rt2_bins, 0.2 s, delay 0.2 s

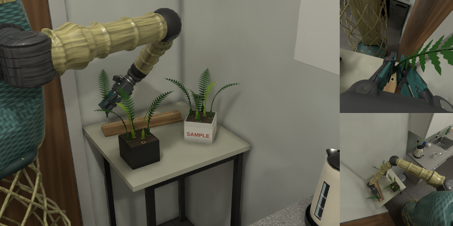R 614 160 138, -75 27 -61, 35 94 -2, 12. Base. Camera -433 -1130 893, 68 59 -44, 64 -76 -3

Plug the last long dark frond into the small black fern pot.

0 125 129 147 128 126 95 254 128 128 128
